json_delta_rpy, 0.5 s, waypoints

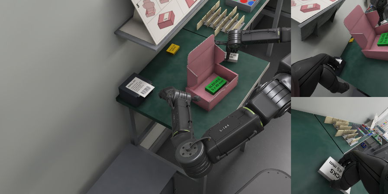R 600 -203 819, 1 13 -99, 59 -80 -10, 43, tips 13 10 105, 18 65 105, 3 66 105, -10 65 102, -23 63 91. L 471 291 972, 16 -6 -98, -92 34 -18, 44, tips 13 -11 105, 17 -68 105, 4 -68 105, -11 -68 102, -23 -69 92. Base. Camera -331 964 2234, 54 -37 -76, -63 -77 -8

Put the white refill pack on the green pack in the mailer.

{"right": {"position": {"x": -15.0, "y": -1.8, "z": 55.0}, "rotation": {"roll": 5.1, "pitch": -5.3, "yaw": 18.7}, "grip": 0.35, "thumb": {"thumb_x": -2.0, "thumb_y": 17.0, "thumb_z": -2.0}, "index": {"index_x": -0.2, "index_y": -9.5, "index_z": -2.0}, "middle": {"middle_x": 0.2, "middle_y": -5.3, "middle_z": -1.0}, "ring": {"ring_x": 0.1, "ring_y": -2.4, "ring_z": -0.2}, "little": {"little_x": 0.0, "little_y": -2.0, "little_z": 0.0}}, "left": {"position": {"x": -0.2, "y": -0.2, "z": 0.2}, "index": {"index_x": 0.4, "index_y": 0.3, "index_z": 0.0}, "middle": {"middle_x": 0.0, "middle_y": 0.1, "middle_z": 0.0}, "ring": {"ring_x": 0.0, "ring_y": 0.7, "ring_z": 0.0}, "little": {"little_x": 0.0, "little_y": 0.3, "little_z": 0.0}}, "base": {"forward": -0.1, "left": 0.0, "turn_left": 0.0}}
